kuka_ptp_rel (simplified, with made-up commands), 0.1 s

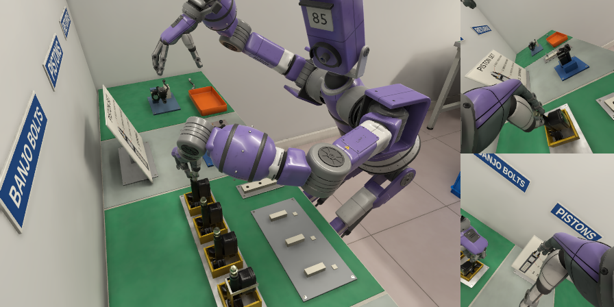R joints 155 27 -71 73 -101 103 -136, 586 -121 1182, 0 0 -100, 100 0 0, 96, tips 15 -12 123, 21 106 124, 4 106 125, -13 107 122. L joints 127 28 -75 64 111 -78 -44, 625 69 936, -1 0 -100, -17 99 0, 4, tips 15 -37 124, 25 -55 126, 6 -58 125, -10 -43 56. Torso joints 276. Base. Camera 733 726 1491, -26 -76 -59, -94 35 -4

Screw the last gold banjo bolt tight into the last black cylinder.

L: PTP_REL {A1 0.01, A2 0.20, A3 -0.05, A4 0.46, A5 -0.25, A6 0.32, A7 0.69}
L: GRIP(4.6)
L: SET_thumb({thumb_x -1.0, thumb_y 1.1, thumb_z 0.0})
L: SET_index({index_x 0.1, index_y -2.2, index_z 0.1})
L: SET_middle({middle_x 0.0, middle_y -2.1, middle_z 0.1})
